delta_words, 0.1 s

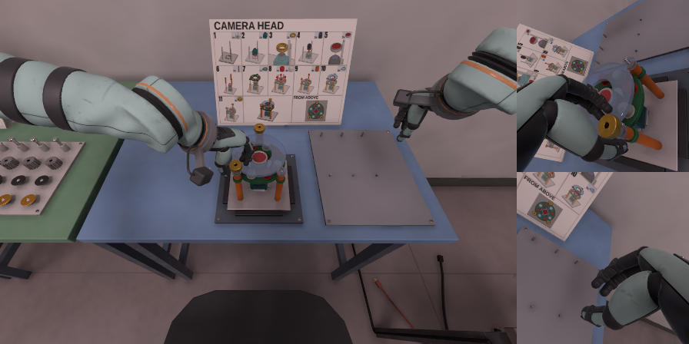R 286 305 317, 0 100 0, 35 0 94, 23, tips 13 22 105, 20 57 105, 5 57 105. L -47 355 265, 0 100 -1, -72 -1 -69, 34, tips 13 -16 105, 20 -62 105, 6 -63 106. Base. Head 0 48. Camera 508, 0 82 58, 100 0 0

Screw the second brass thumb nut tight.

R right 0t500500500i500501500m500501500 L right 1 up 1 away 1 ccw 24 open 1t500500500i500501500m500499500 B500500500 E500500
